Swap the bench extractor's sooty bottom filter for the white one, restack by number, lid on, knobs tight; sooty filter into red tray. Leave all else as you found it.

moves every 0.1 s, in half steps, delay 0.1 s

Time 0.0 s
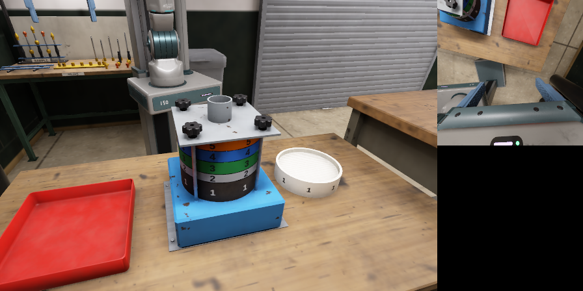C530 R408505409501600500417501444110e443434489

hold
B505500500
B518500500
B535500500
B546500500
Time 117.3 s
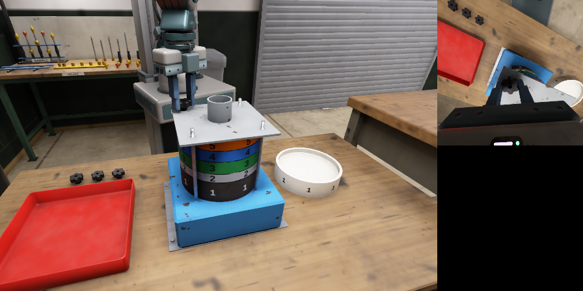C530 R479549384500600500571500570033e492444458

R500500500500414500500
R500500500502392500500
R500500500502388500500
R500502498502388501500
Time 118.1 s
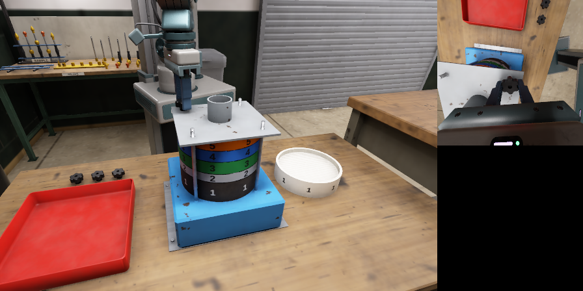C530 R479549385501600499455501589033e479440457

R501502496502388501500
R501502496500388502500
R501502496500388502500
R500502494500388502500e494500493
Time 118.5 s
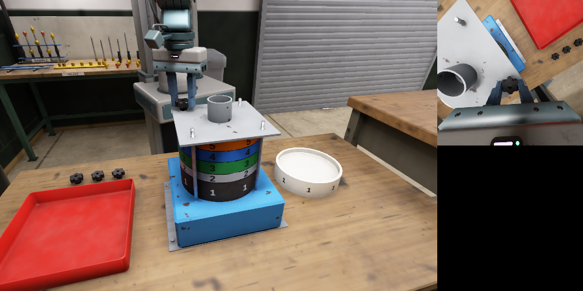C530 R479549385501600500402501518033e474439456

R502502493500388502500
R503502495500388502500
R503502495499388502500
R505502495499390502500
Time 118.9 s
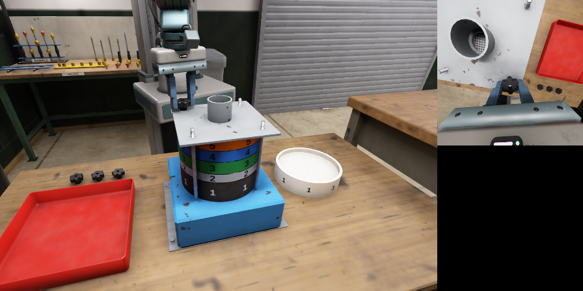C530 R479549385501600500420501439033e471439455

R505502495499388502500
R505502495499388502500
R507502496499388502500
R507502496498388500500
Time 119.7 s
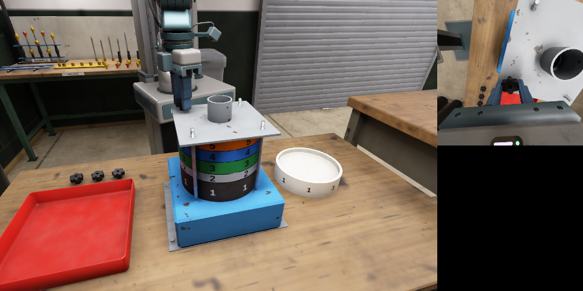C530 R478548384500600501567500426033e465438454

hold
hold
hold
R502500500500500500500
hold
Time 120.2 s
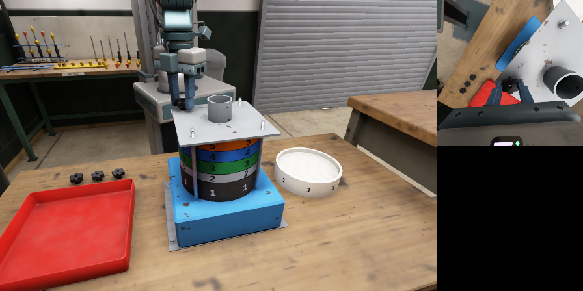C530 R479548384500600500586500448033e464438454

hold
hold
R500500500500500500500
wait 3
R500500500500500500512
hold
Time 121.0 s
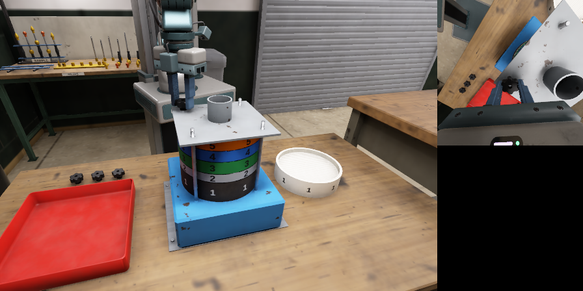C530 R479548384500600500586500449033e464438454

hold
hold
R500500500500512500500
R502502501498556500500
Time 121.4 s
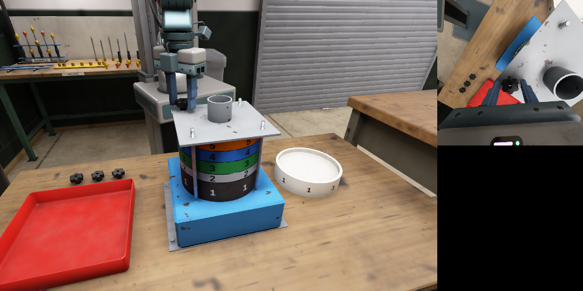C530 R479548384500600500586500449045e464438454

R504502501498598500500
R504502501500614500500
R500500500500618500500
R498500499500618500500
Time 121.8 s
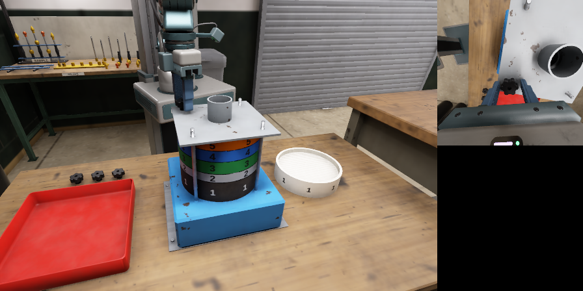C530 R479549384500600500552500415045e466438454

R500500500498618500500
R500500500498618500500
R500500500500618500500
R500500500500618498500
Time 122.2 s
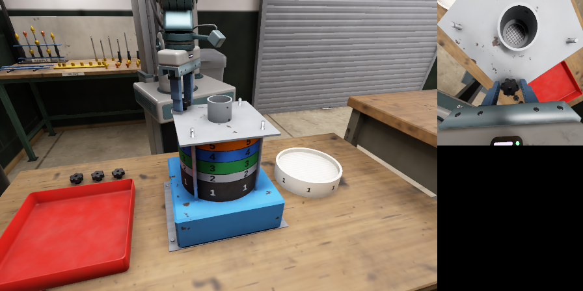C530 R479549384500600500458500409045e469439455

R500500500500618500500
R498498500500616500500
R500498500498616500500
R500500500498618500500
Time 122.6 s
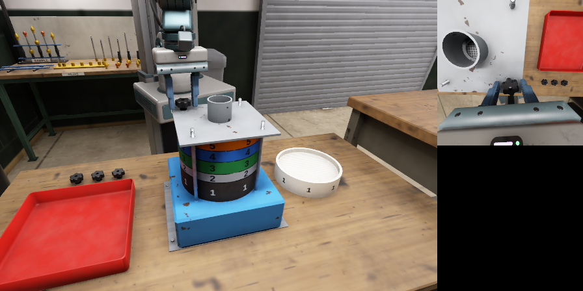C530 R479549384500600500407500464045e472439455

R500500500500618500500
R500500500500618500500
R500500500498618500500e528504503
R498500500498618500500
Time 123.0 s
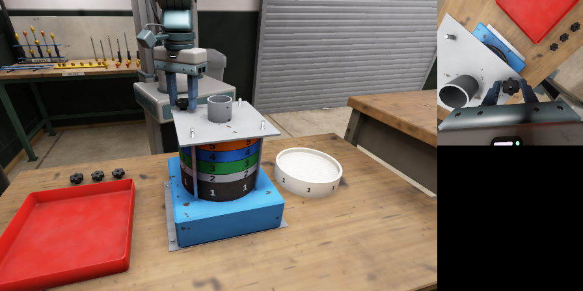C530 R479549384500600500418500557045e476439456

R500500500498618499500
R500500498500618498500
R500500500500618500500
R500500500498616500500
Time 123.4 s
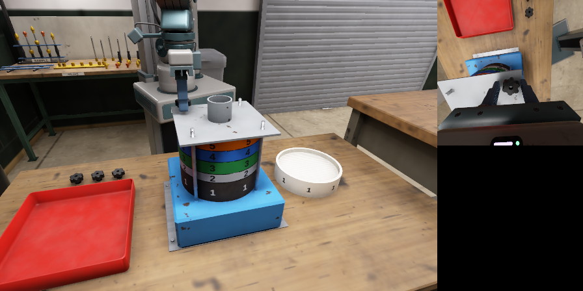C530 R479549384500600500491500600045e482440456

R498500500498616500500
R498498500500618500500
R500500500500606500500
R502500500498564500500
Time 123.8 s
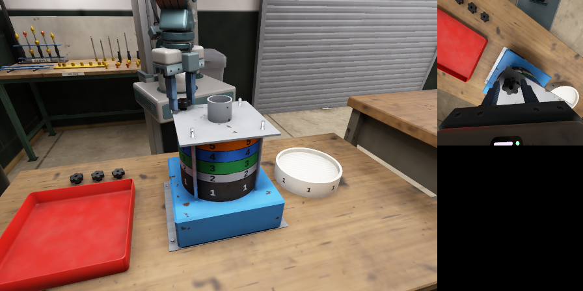C530 R478549384500600500571500571045e489443457

R500500500498522500460
R498500500500504500460
R498500499500500500466
hold
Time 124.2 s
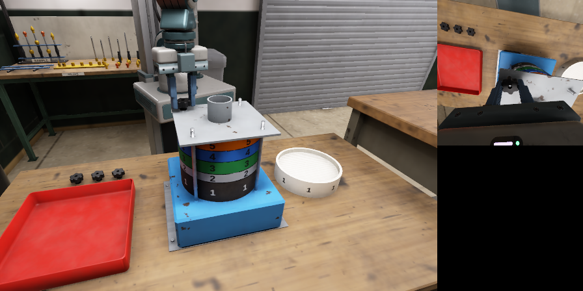C530 R479549384500600500588500547033e492444458

R498500499500488500500
R498500499500446500500
R498500499502404500500
R498500499502384500500
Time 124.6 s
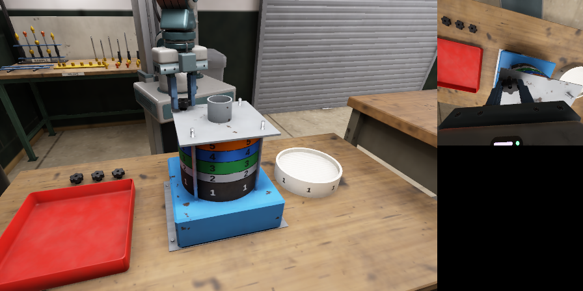C530 R479549384500600500579500561033e490443458

R496500499502380501500
R495500497502380501500
R495502497502380501500
R495502497502380501500
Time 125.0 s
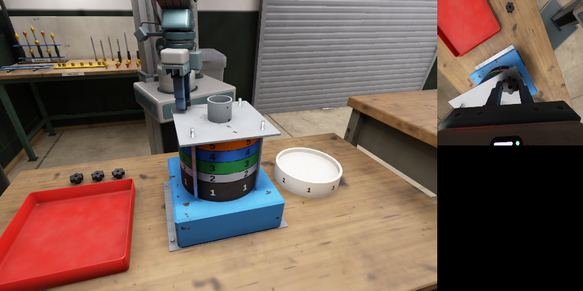C530 R479548385501600499506501600033e482440457

R495502495502380501500
R497502495502380501500e486500493
R497502495500382502500
R497502495500382502500
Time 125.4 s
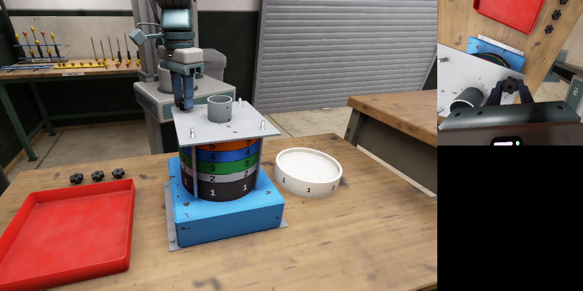C530 R479548385501600500427501568033e476439456

R496502493501380504500
R496502493501380504500
R498502492500380502500
R498502492499380502500
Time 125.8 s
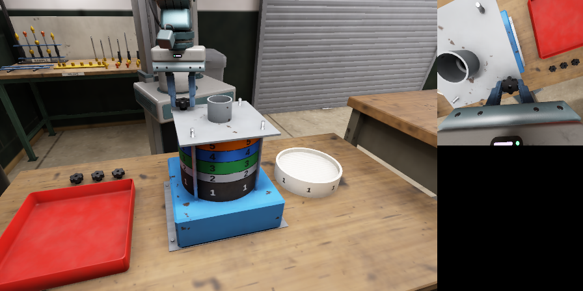C530 R479548385501600500401501489033e472439456

R498502492499380502500
R499502494499380502500
R500502494499380502500
R500502494499380502500
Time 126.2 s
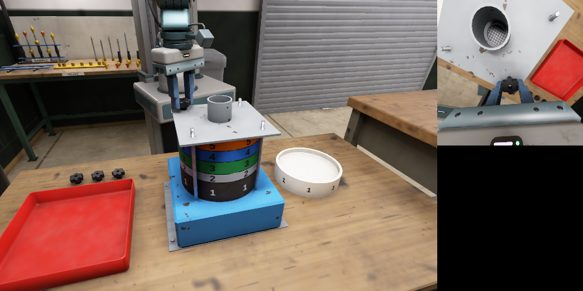C530 R479548385501600501445501417033e469438455

R501502496498380500500
R501502496498380500500
R501502496498380500500
R501502498498380500500
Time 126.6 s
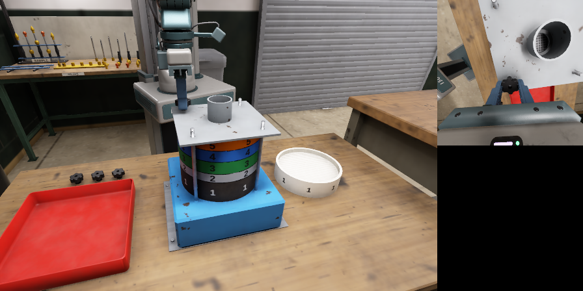C530 R478548385500600501528501404033e466438454

R501502498498390500500
R501502498500432500500
hold
hold
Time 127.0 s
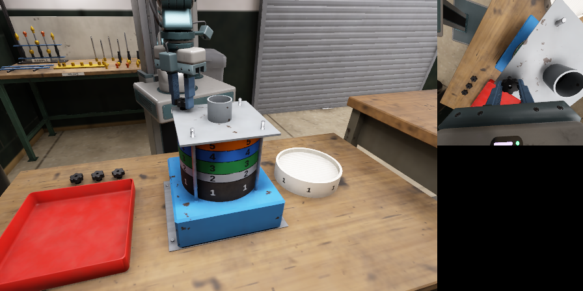C530 R479548384500600501584500446033e463438454

R500502498498500500512
hold
hold
hold
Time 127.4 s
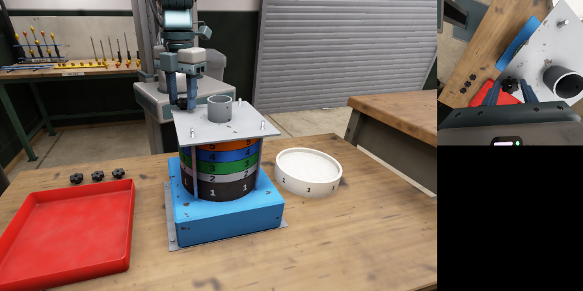C530 R479548384500600500585500447045e463438454

hold
R500500500500530500500
R500500500500576498500
R500500500500606498500e519500503
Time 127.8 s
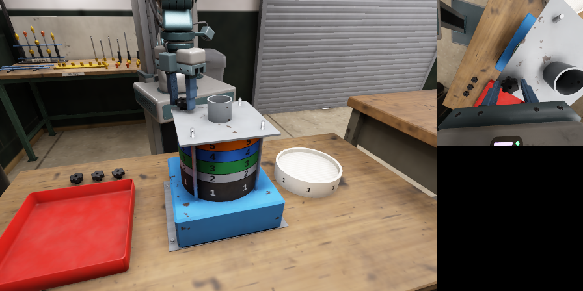C530 R478548384500600500576500435045e463438454

R500500500500616500500
R502500500500618500500
R500500500500618500500
R500500500500618500500
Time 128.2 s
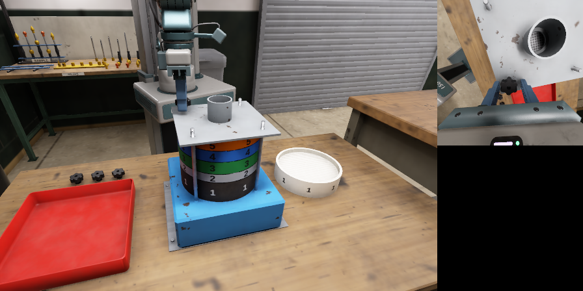C530 R479548384500600500500500400045e467438454

R500500500500618500500
R500500500500618500500
R498500500500618500500
R500500500500618500500
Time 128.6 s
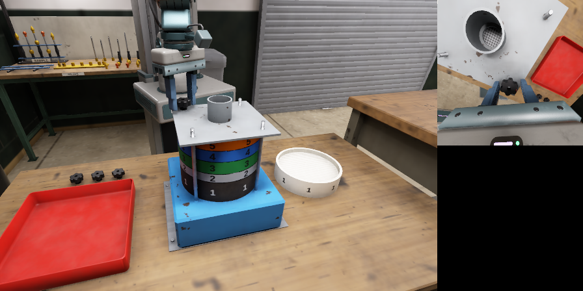C530 R478548384500600500424500436045e470439455

R500500500500618500500
R500498500498618500500
R500498500498618500500
R500500502500618500500
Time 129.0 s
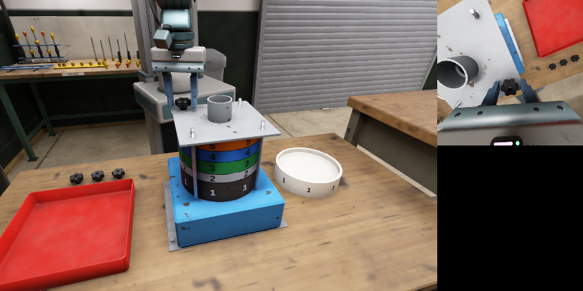C530 R479548384500600500402500517045e473439456

R500502500500618500500
R500500500500616500500
R500498500498616500500
R500500500498618500500
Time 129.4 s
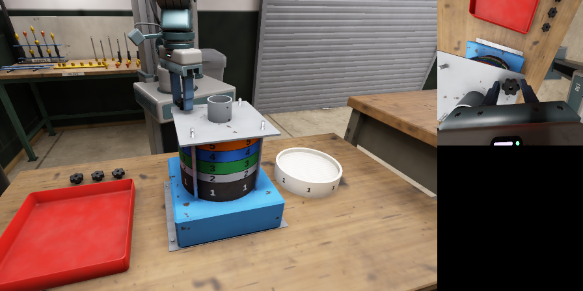C530 R479548384500600500450500586045e478440456

R500500500498618499500
R500500500500618498500e534510504
R498500500500618500500
R500500500500618500500
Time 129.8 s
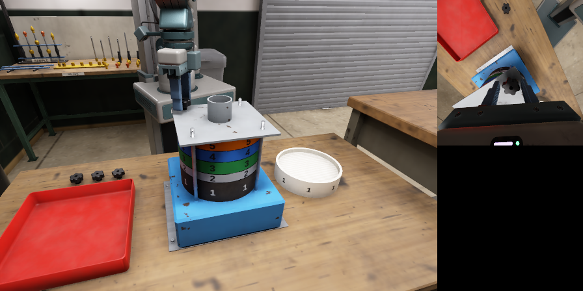C530 R478548384501600500534500594045e483441457

R500498500498616500500
R500500500498586500500
R502500500500540500460
R500500500500510500460
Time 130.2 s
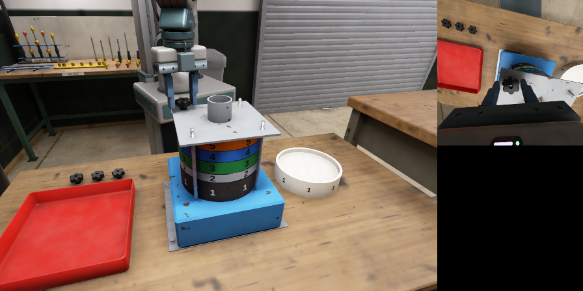C530 R479548384500600500587500549042e491444458

R498500499500500500467
hold
hold
R498500499500470500500
R498500499500422500500
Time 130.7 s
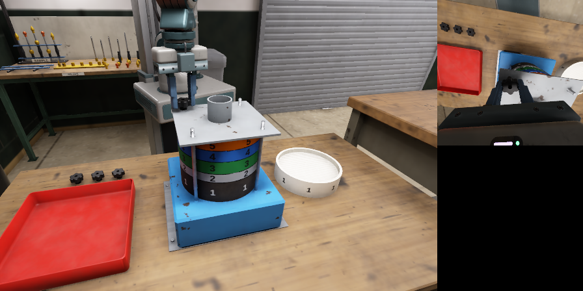C530 R479548384500600500588500548033e492444458

R498500499500390500500
R498500499500382500500
R497500497500382502500
R495500497500380502500
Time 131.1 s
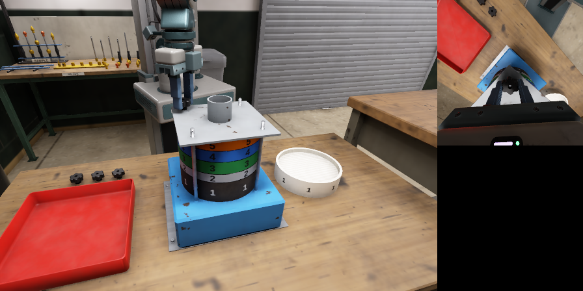C530 R479548385500600500538500593033e485441457

R495500497502380501500
R495500497502380501500
R497500495500380502500
R497500495500380502500
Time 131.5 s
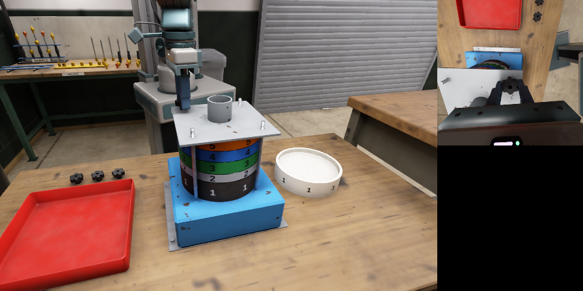C530 R479548385501600500453501588033e478440457

R497500495500380502500
R497500495500380502500
R497500495500380502500
R499500494500380502500
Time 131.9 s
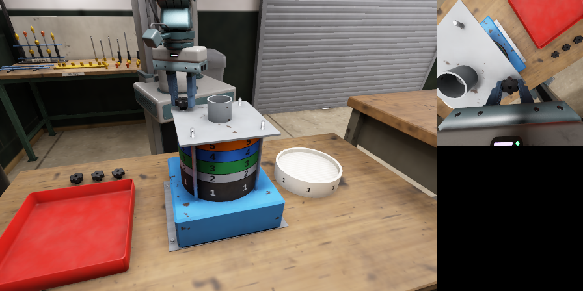C530 R479548385501600500402501521033e473439456

R499500494500380502500
R499500494499380502500
R499502494499380502500
R499502494499380502500
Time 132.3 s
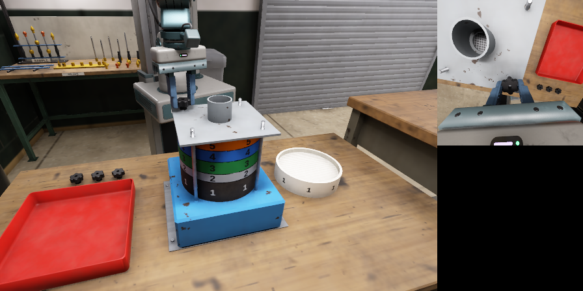C530 R479548385501600500421501439033e469438455

R500502494499380502500
R501502496499380502500
R501502496498380500500e495500497
R501502496498380500500
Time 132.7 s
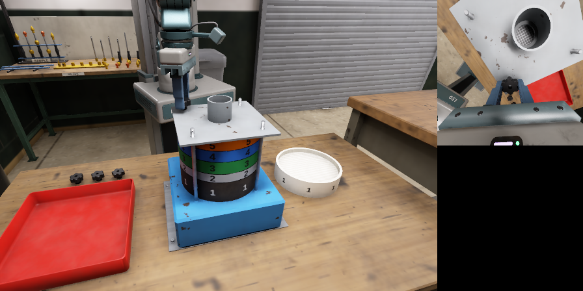C530 R478548385501600501496501400033e466438455

R501502496498380500500
R501502498500380500500
R501502498500410500500
R500502498498458500500
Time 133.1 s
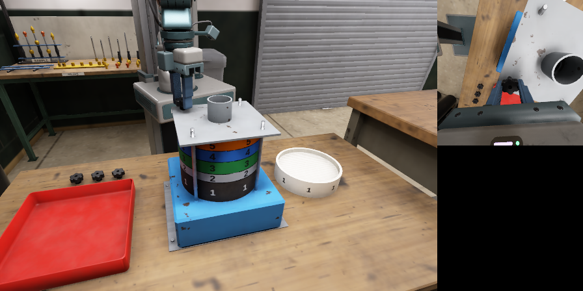C530 R479548384500600501566500425033e464438454

hold
hold
R500500500500500500500
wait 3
R500500500500500500512
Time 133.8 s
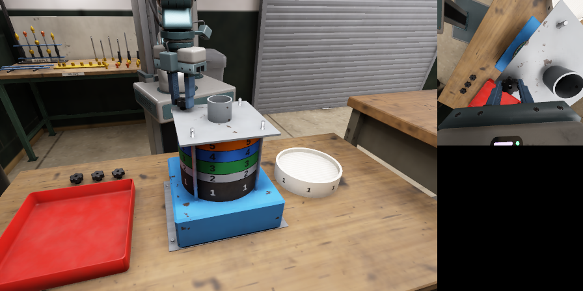C530 R479548384500600500585500447033e464438454

hold
hold
hold
R500500500500504500500
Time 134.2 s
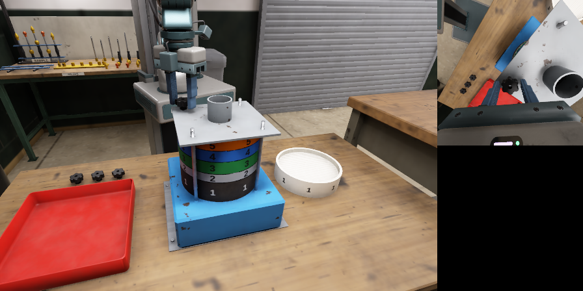C530 R479548384500600500585500447045e464438454

R500500500500542500500
R500502498498588500500
R501502498498612500500
R500500500500618500500
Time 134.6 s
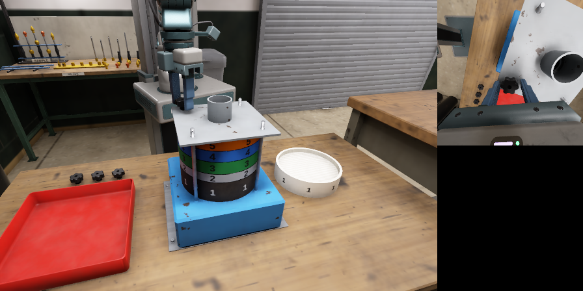C530 R479548384500600500556500417045e465438454

R500500500500618500500
R500500500500618500500
R500500500500618500500
R500500500500618500500
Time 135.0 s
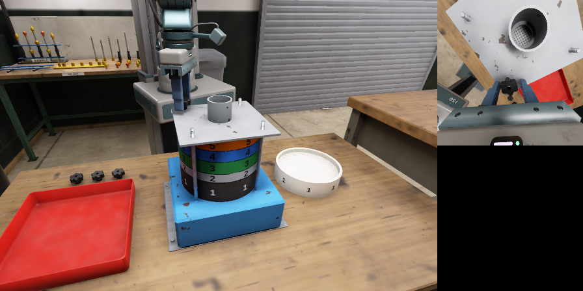C530 R479548384500600500483500401045e468438455

R500500500498618500500
R500498500498618500500
R500498500500616500500
R500500500500616500500
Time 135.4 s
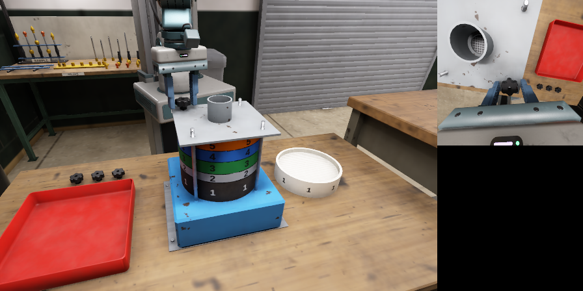C530 R479548384500600500408500460045e471438455

R500500500500618500500
R500500500498618500500
R500500500498618500500
R500500500500618498500
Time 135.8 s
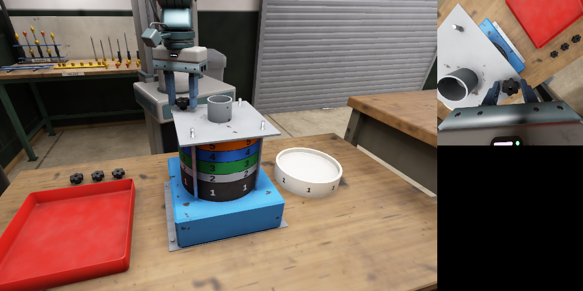C530 R479548384500600500410500544045e474439456

R500500500500618498500e526504504
R498500500498618500500
R500500500498618500500
R500500500500618500500
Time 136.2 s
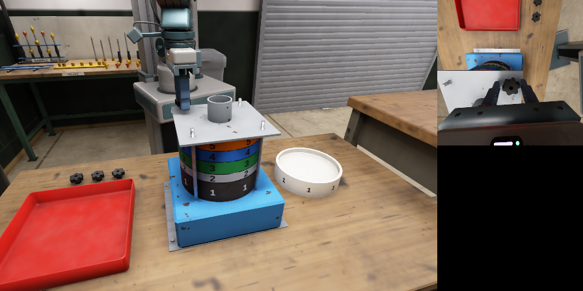C530 R479548384500600500476500597045e479440457

R500500500500618500500
R500498500498616500500
R500498500498616500500
R500500500500612500500
